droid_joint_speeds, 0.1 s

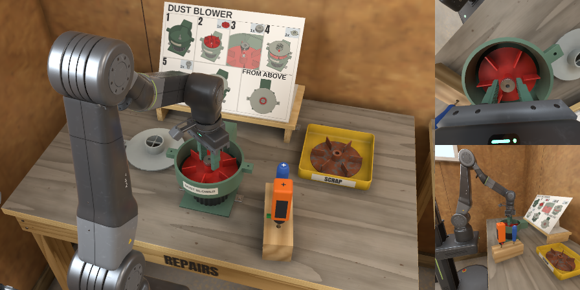R joints 4 22 100 0 58 -151, 447 -94 136, 0 1 -100, 55 84 0, 38. Torso joints 437. Base. Camera -324 -365 997, 68 22 -70, 28 -96 -3

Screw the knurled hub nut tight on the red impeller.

[-0.01, 0.00, 0.00, -0.02, 0.01, 0.00, 1.00, 0.000, 0.000, 0.000, 0.00]
